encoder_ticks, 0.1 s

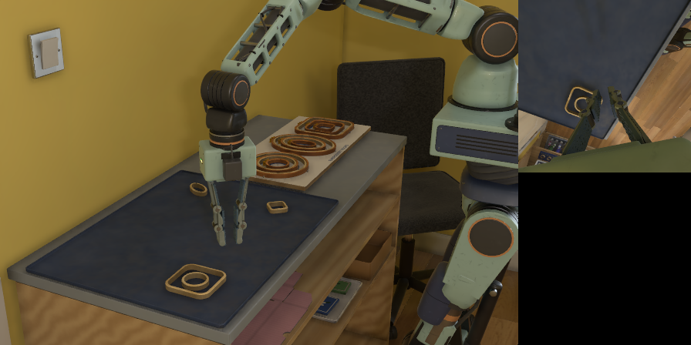R joints -26 68 48 75 -53 60 -49, 395 478 83, 0 -1 -100, -75 -66 1, 19. Torso joints 433. Base. Camera -189 1521 693, 41 -83 -38, -89 -45 0
1753,2825,2598,2900,1444,2735,1489,19,433,0,0,2048

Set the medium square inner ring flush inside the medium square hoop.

1704,2866,2593,2830,1437,2742,1457,19,433,0,0,2048
